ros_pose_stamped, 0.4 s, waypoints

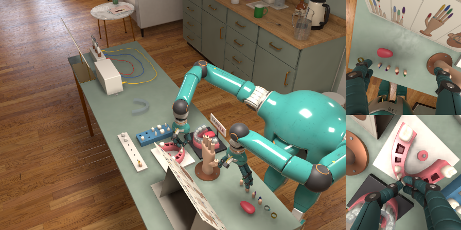R 381 -441 895, 0 -1 -100, 41 -91 1, 0, tips 0 -8 145, 12 8 147, -12 6 145. L 431 -86 990, 0 0 -100, 0 -100 0, 126, tips 0 75 145, 12 -74 147, -12 -74 147. Base. Camera 1205 396 2039, -53 -57 -63, -71 70 -4
right_pose: {position: {x: 0.3805, y: -0.4412, z: 0.8950}, orientation: {x: 0.978, y: 0.207, z: -0.003, w: 0.006}}
right_gripper: {position: 0.0000}
right_thumb: {thumb_x: 0.0000, thumb_y: -0.0085, thumb_z: 0.1453}
right_index: {index_x: 0.0115, index_y: 0.0082, index_z: 0.1467}
right_middle: {middle_x: -0.0115, middle_y: 0.0058, middle_z: 0.1454}
left_pose: {position: {x: 0.4309, y: -0.0858, z: 0.9896}, orientation: {x: 1.000, y: 0.000, z: 0.000, w: 0.000}}
left_gripper: {position: 0.1261}
left_thumb: {thumb_x: 0.0000, thumb_y: 0.0751, thumb_z: 0.1454}
left_index: {index_x: 0.0115, index_y: -0.0740, index_z: 0.1466}
left_middle: {middle_x: -0.0115, middle_y: -0.0740, middle_z: 0.1466}
base: {forward: 0.0000, left: 0.0000, turn_left: 0.000}

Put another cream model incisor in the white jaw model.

right_pose: {position: {x: 0.3808, y: -0.4410, z: 0.8941}, orientation: {x: 0.978, y: 0.207, z: -0.003, w: 0.005}}
right_thumb: {thumb_x: 0.0000, thumb_y: -0.0057, thumb_z: 0.1441}
right_index: {index_x: 0.0115, index_y: 0.0044, index_z: 0.1453}
right_middle: {middle_x: -0.0115, middle_y: 0.0059, middle_z: 0.1464}
left_pose: {position: {x: 0.4309, y: -0.0860, z: 0.9895}, orientation: {x: 1.000, y: 0.000, z: 0.000, w: 0.000}}
